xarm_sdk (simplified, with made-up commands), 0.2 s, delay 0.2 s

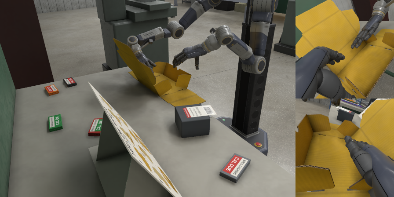R 588 -70 831, -27 35 -90, 32 91 26, 28, tips 55 104 74, 27 141 101, 5 154 102, -17 145 98, -40 123 85. L 486 147 935, 11 -35 -93, -87 41 -26, 96, tips 15 12 123, 21 -104 125, 4 -106 125, -13 -107 122, -28 -104 102. Base. Camera 1118 1177 1380, -33 -82 -46, -91 40 -6
right.set_servo_cartesian([588.4, -69.7, 831.1, 164.0, -20.7, 166.5])
right.set_gripper_position(248)
right.move_thumb(55.2, 104.0, 74.2)
right.move_index(26.6, 140.5, 100.7)
right.move_middle(4.6, 153.5, 101.7)
right.move_ring(-17.4, 144.8, 97.8)
right.move_little(-39.7, 123.0, 85.1)
left.set_servo_cartesian([486.0, 147.3, 934.9, -164.2, -15.2, -119.3])
left.set_gripper_position(850)
left.move_thumb(15.1, 12.0, 123.0)
left.move_index(21.0, -104.0, 124.8)
left.move_middle(3.7, -106.2, 125.4)
left.move_ring(-12.7, -106.8, 121.6)
left.move_little(-27.8, -104.2, 102.3)
base.move(0.0, 0.0, 0.0)

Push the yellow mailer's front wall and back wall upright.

right.set_servo_cartesian([553.8, -79.0, 824.8, 161.0, -25.0, 175.3])
right.set_gripper_position(253)
right.move_thumb(55.5, 103.8, 74.6)
right.move_index(27.0, 143.4, 97.1)
right.move_middle(4.6, 152.6, 102.5)
right.move_ring(-17.4, 145.0, 97.6)
right.move_little(-39.7, 123.2, 85.2)
left.set_servo_cartesian([474.7, 126.8, 915.9, -154.3, -19.6, -110.3])
left.move_thumb(15.2, 11.1, 123.7)
left.move_index(21.0, -105.1, 125.0)
left.move_middle(3.7, -105.9, 125.3)
left.move_ring(-12.6, -106.1, 121.7)
left.move_little(-28.1, -103.6, 103.0)
base.move(0.1, 0.0, 0.0)
